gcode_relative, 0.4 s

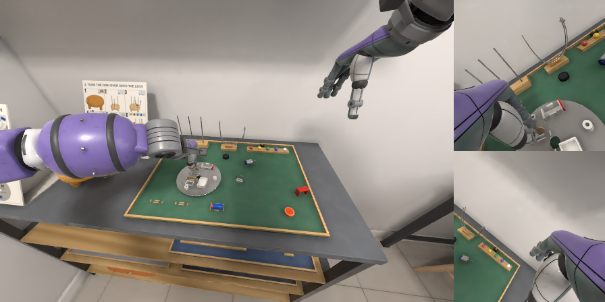R 522 -248 298, 0 0 -100, 100 0 0, 96, tips 15 -12 123, 21 106 124, 4 106 125, -13 107 122. L 564 116 54, 5 0 -100, -100 3 -5, 0, tips 15 -39 124, 17 -51 125, 7 -44 64, -10 -42 56. Base. Head 0 39. Camera 187 0 426, 78 0 -63, 0 -100 0

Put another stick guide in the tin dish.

T2 G91 G1 X0.4 Y-0.7 Z-1.0 A0.1 B0.2 C0.1 S0.0
